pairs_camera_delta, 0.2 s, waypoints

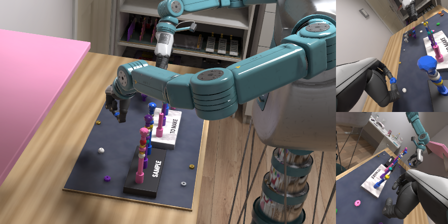R -19 -123 1852, -11 89 45, -20 42 -88, 16, tips 17 25 107, 17 68 108, 6 44 74. L -148 18 1578, -13 85 51, 50 50 -71, 5, tips 18 -32 106, 19 -60 108, 6 -45 64. Base. Camera 939, 10 -87 -49

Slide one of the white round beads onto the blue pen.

R: position x=-6 y=+19 z=+52 rotation rx=+1.4 ry=-8.2 rz=-4.5 grip=+1 thumb thumb_x=+0 thumb_y=+0 thumb_z=+0 index index_x=+0 index_y=+0 index_z=+0 middle middle_x=+0 middle_y=+0 middle_z=+0 | L: position x=+17 y=-34 z=+43 rotation rx=+0.3 ry=-0.1 rz=-0.5 grip=-4 thumb thumb_x=+0 thumb_y=-1 thumb_z=-1 index index_x=+0 index_y=+4 index_z=-2 middle middle_x=+0 middle_y=+0 middle_z=+0 | base forward=+0 left=+0 turn_left=+0.0
